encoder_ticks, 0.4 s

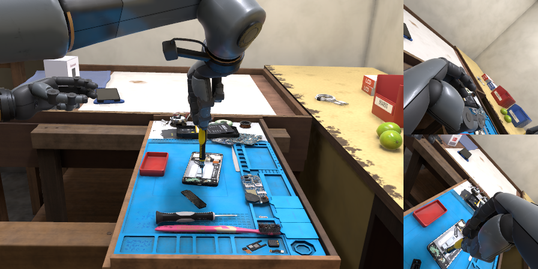R joints 75 41 -52 51 110 -75 -61, 720 -153 134, 5 7 -100, 18 98 8, 4, tips 17 35 123, 24 55 124, 6 56 124, -14 43 56. L joints 122 13 -128 115 -143 100 60, 541 26 149, 89 -45 -6, -46 -89 -5, 42, tips 17 -17 124, 26 -76 124, 6 -75 124, -13 -41 66. Torso joints 497. Camera 451 -746 353, 39 85 -36, 91 -40 3
2902,2516,1455,2628,3295,1198,1357,4,17,35,123,24,55,124,6,56,124,-14,43,56,3436,2195,595,3355,420,3180,2736,42,17,-17,124,26,-76,124,6,-75,124,-13,-41,66,497

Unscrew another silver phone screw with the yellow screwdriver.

2850,2674,1346,2973,3054,1468,1963,0,18,44,120,24,50,123,6,52,123,-13,43,56,3435,2196,594,3355,419,3180,2736,42,17,-17,123,27,-76,124,6,-76,124,-13,-41,66,497
